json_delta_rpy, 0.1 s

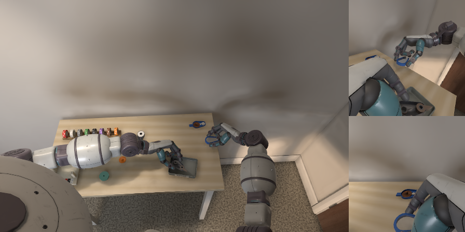R 712 -230 47, -29 66 -70, 92 39 0, 18, tips 24 29 153, 22 87 155, 8 46 85. L 528 -89 76, -29 -65 -70, -91 40 0, 19, tips 22 -30 153, 23 -84 155, 9 -55 81. Base. Camera 45 -230 1171, 56 17 -82, 27 -96 -1

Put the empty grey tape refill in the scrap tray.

{"right": {"grip": 0.03}, "left": {"position": {"x": 1.1, "y": -4.3, "z": -6.0}, "grip": 0.03}}
